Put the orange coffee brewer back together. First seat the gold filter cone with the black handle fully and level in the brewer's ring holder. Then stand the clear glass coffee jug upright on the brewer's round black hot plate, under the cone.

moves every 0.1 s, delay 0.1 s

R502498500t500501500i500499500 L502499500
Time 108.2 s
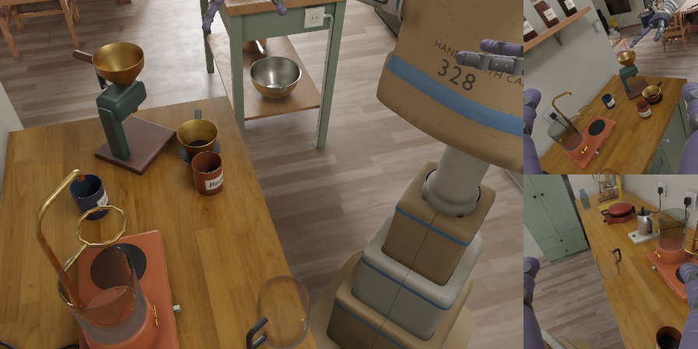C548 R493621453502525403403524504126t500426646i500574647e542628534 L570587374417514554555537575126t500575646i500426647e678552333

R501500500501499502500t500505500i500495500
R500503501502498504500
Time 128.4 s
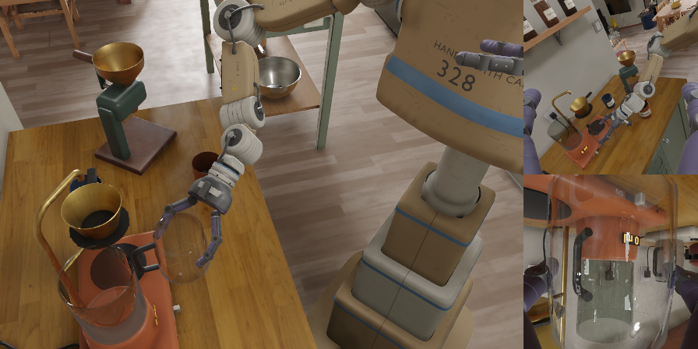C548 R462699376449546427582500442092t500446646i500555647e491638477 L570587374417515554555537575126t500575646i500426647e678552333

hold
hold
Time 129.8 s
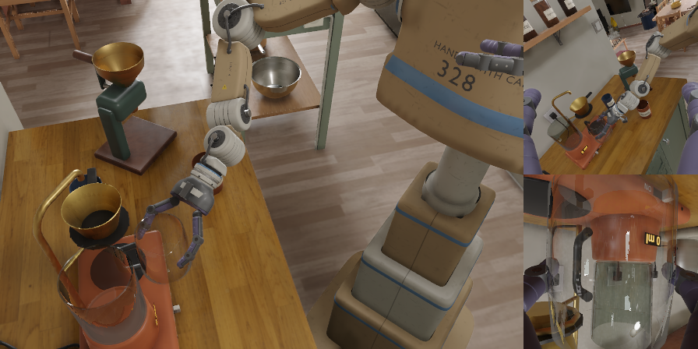C548 R451700376448545427582500442092t500446646i500555647e491638476 L570587374417515554555537575126t500575646i500426647e678552333

R469499501
R470498501
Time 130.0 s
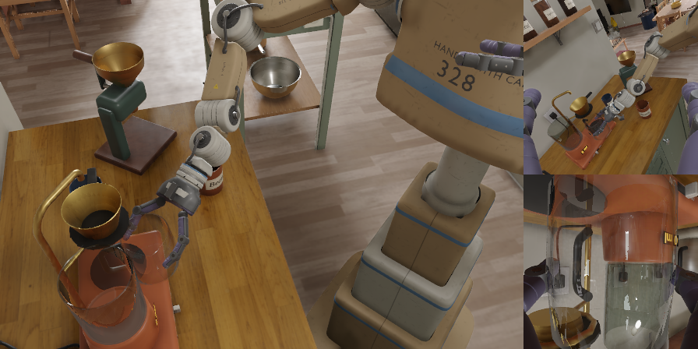C548 R444701376449545427582499442092t500446646i500555647e490638475 L570587374417515554555537575126t500575646i500426647e678552333

R470497500
R471498501
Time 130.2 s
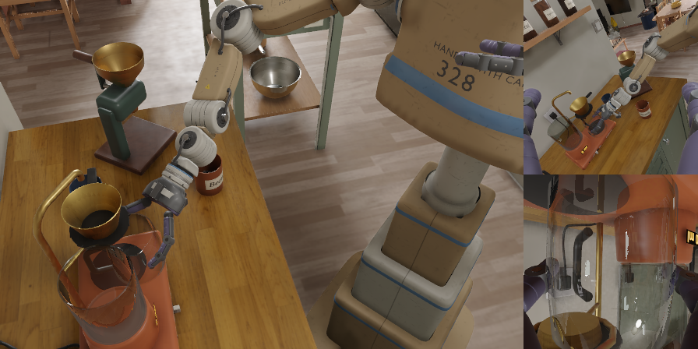C548 R437701376449545427582499442092t500446646i500555647e490638472 L570587374417515554555537575126t500575646i500426647e678552333

R474499501
R484501501
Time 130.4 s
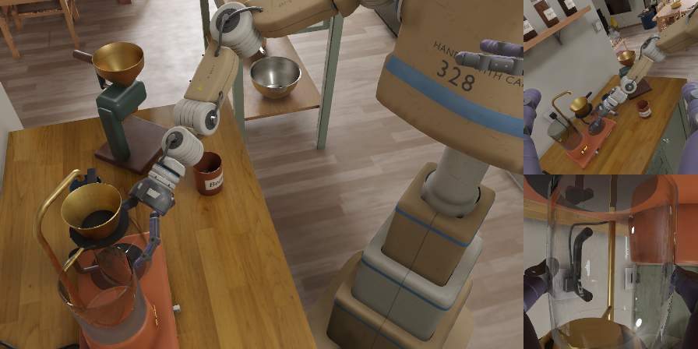C548 R430701376449545427582499442092t500446646i500555647e490638470 L570587374417515554555537575126t500575646i500426647e678552333

R493502500
R499501500
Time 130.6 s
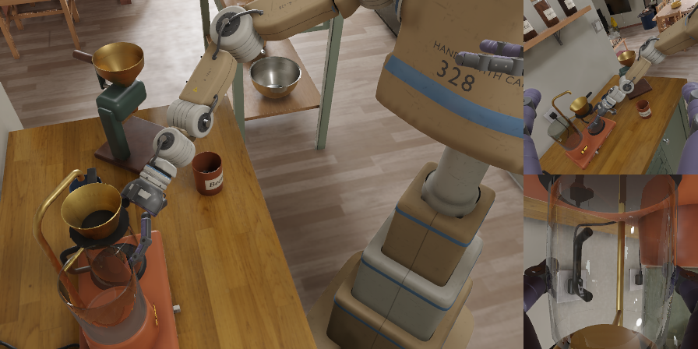C548 R427702376449545427582499442092t500446646i500555647e490639467 L570588374417515554555537575126t500575646i500426647e678552333

R501499501
hold
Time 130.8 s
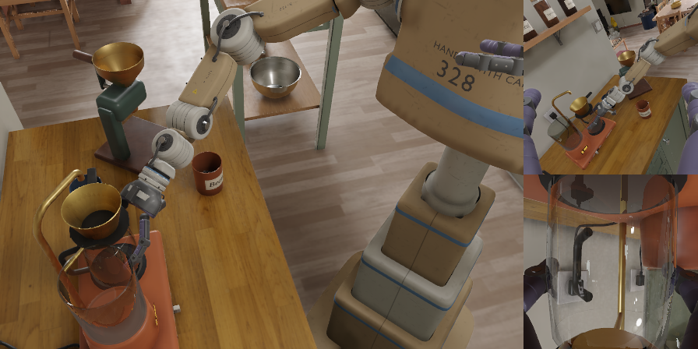C548 R426703376449545427582499442092t500446646i500555647e490639466 L570587374417515554555537575126t500575646i500426647e678552333

hold
R502499500t500524499i500460495
Rt500508501i500486501
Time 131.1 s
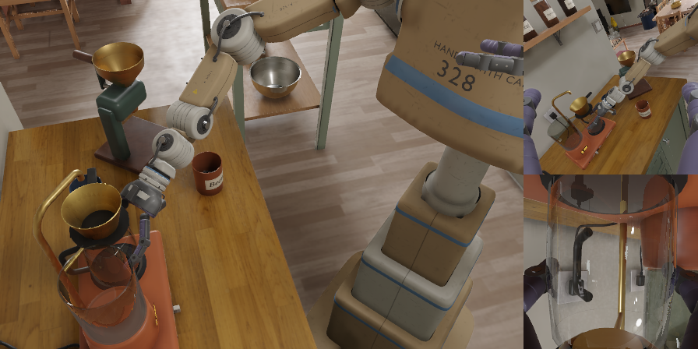C548 R426703376449545427582499442092t500446646i500555647e491639466 L570587374417515554555537575126t500575646i500426647e678552333

Rt500499500i500501500
R501500501t500497500i500503500
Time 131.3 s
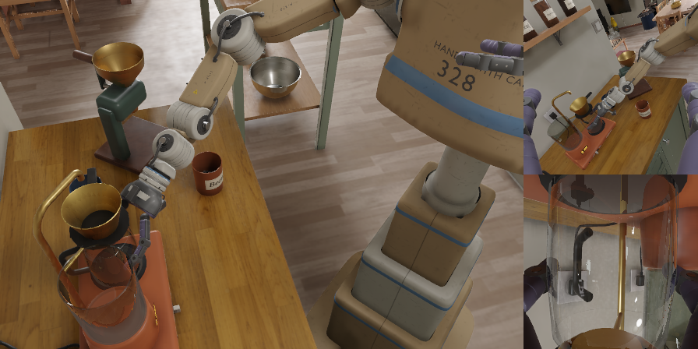C548 R427703376449545427582499442094t500445646i500556647e491639466 L570587374417514554555537575126t500575646i500426647e678552333

Rt500495500i500504500
R503498502t500490500i500508500
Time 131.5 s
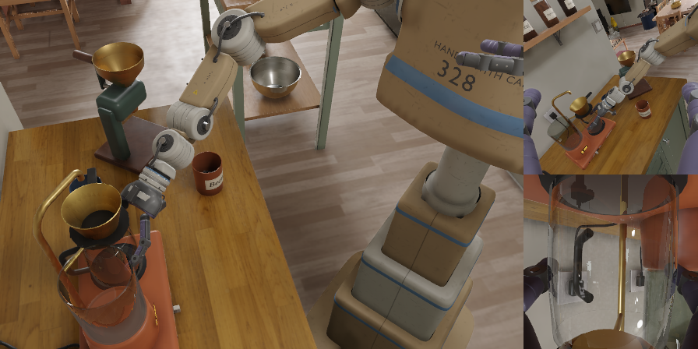C548 R426703376449545427582499442098t500443646i500558646e491640466 L570587374417514554555537575126t500575646i500426647e678552333

R505496505t500492500
R508494509t500496500i500503500
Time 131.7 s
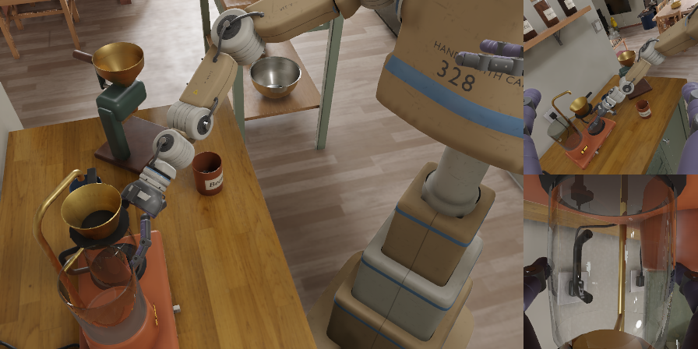C548 R427703377449545427582499442109t500437646i500563647e491640466 L570588374417515554555537575126t500575646i500426647e678552333

R513491516e496490519
R517489523
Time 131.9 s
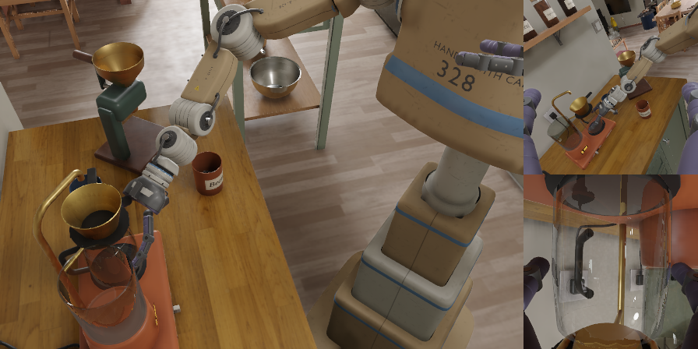C548 R429702379449545427581499442113t500435646i500565647e490639469 L570588374417515554555537575126t500575646i500426647e678552333

R521487528
R524487532
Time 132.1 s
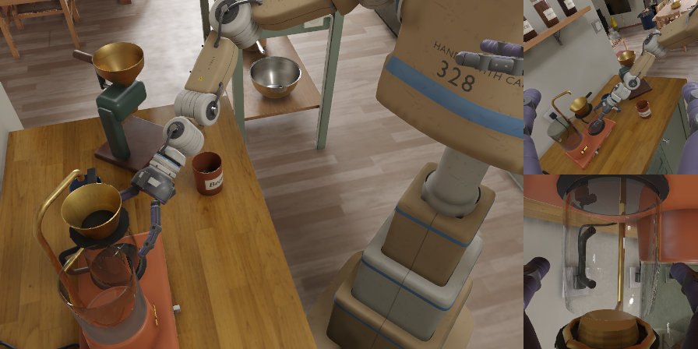C548 R432700385448546427581499442113t500435646i500564647e489635475 L570587374417514554555537575126t500575646i500426647e678552333

R526485534
R527484536
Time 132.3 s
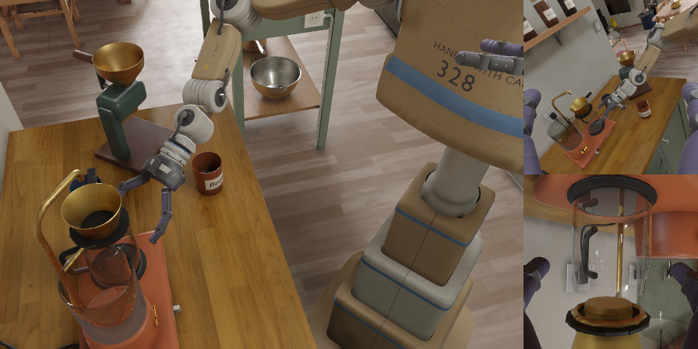C548 R437697392448546427581499442113t500435646i500564647e490632483 L570587374417514554555537575126t500575646i500426647e678552333

R524486532
R521489527
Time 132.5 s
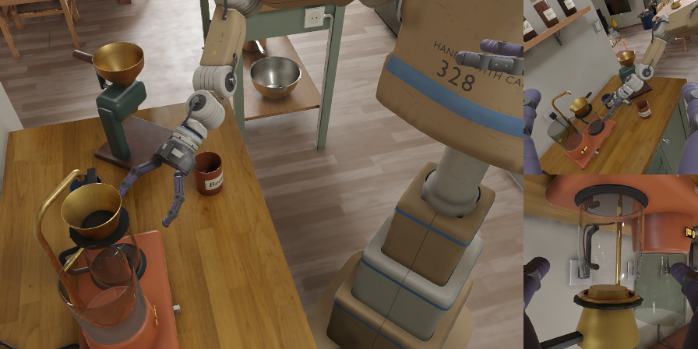C548 R442695398448546427581499442113t500435646i500564647e491627491 L570587374417514554555537575126t500575646i500426647e678552333

R515492519
R509494512
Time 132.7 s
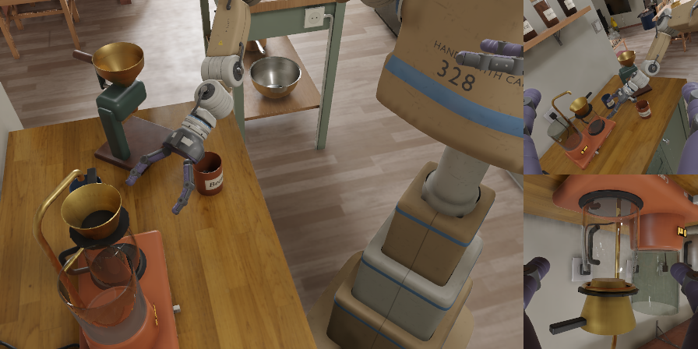C548 R447692405449546427581499442113t500435646i500564647e492624496 L570587374417514554555537575126t500575646i500426647e678552333

R505496505
hold
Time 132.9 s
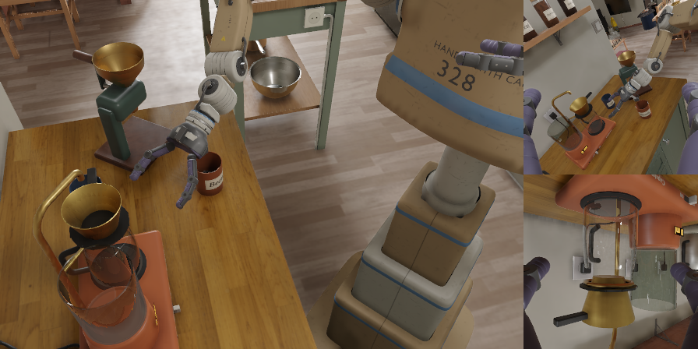C548 R448691407449545427581499442113t500435646i500564647e493622499 L570587374417514554555537575126t500575646i500426647e678552333

hold
hold
R501498501
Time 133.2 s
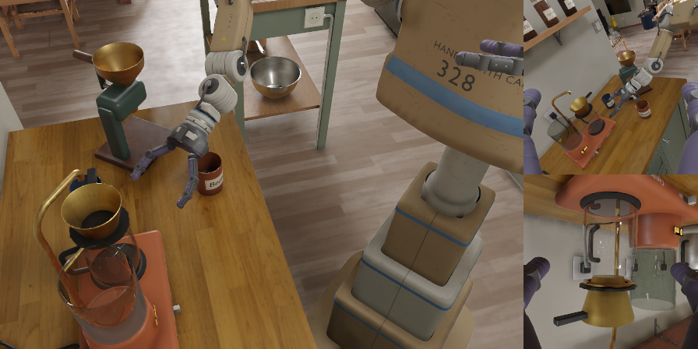C548 R448691407449545427581499442113t500435646i500564647e493621499 L570588374417515554555537575126t500575646i500426647e678552333

hold
hold
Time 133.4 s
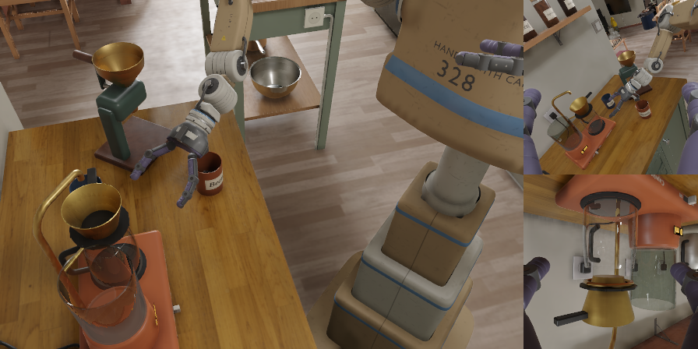C548 R448691407449545427582499442113t500435646i500564647e493621499 L570587374417515554555537575126t500575646i500426647e678552333

hold
hold
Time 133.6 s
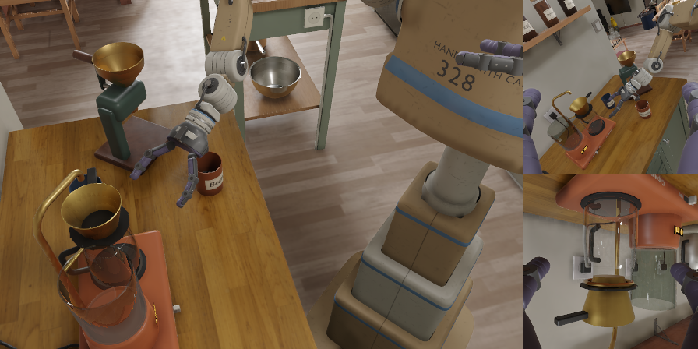C548 R448691407449545427582499442113t500435646i500564647e493621499 L570587374417515554555537575126t500575646i500426647e678552333

hold
hold
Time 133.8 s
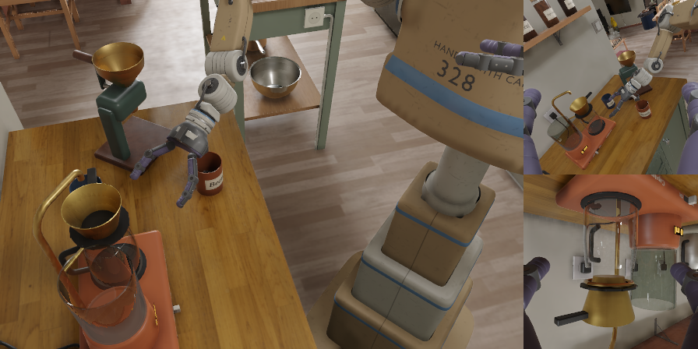C548 R448691407449545427582499442113t500435646i500564647e493621499 L570587374417515554555537575126t500575646i500426647e678552333

hold
hold
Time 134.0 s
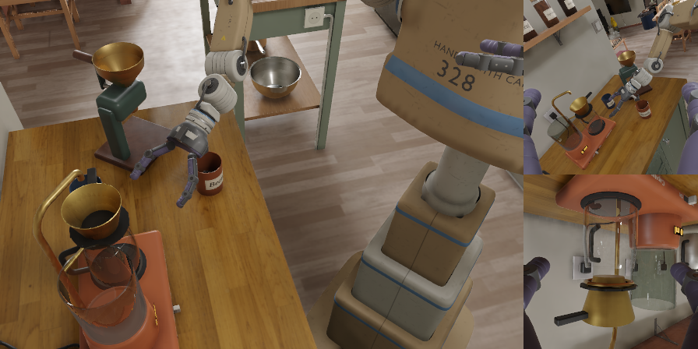C548 R448691407449545427582499442113t500435646i500564647e493621499 L570587374417515554555537575126t500575646i500426647e678552333

hold
hold
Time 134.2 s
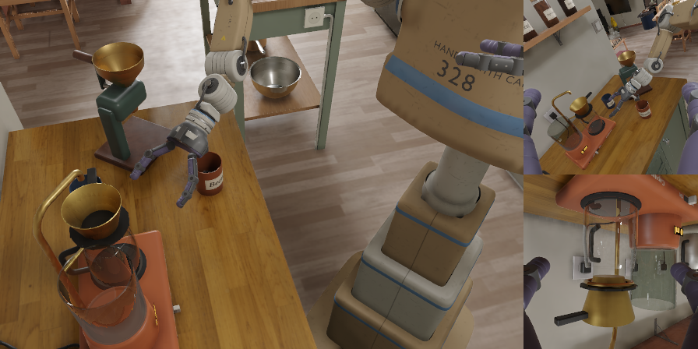C548 R448691407449545427582499442113t500435646i500564647e493621499 L570587374417515554555537575126t500575646i500426647e678552333

done
